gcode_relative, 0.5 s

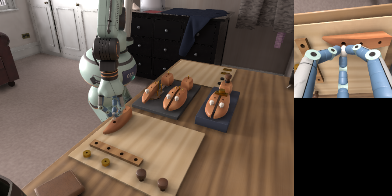R 252 -415 80, 0 0 -100, 58 82 0, 11, tips 0 -12 146, 12 7 146, -13 8 146. Base. Camera 698 -959 538, -42 76 -49, 88 48 0

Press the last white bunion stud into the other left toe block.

G91 G1 X-0.5 Y0.1 Z-8.7 A0.0 B0.0 C0.0 S0.0
M100 (thumb) 0.0 8.5 -5.4
M100 (index) -9.6 -5.6 -7.6
M100 (middle) 9.8 -5.4 -7.6
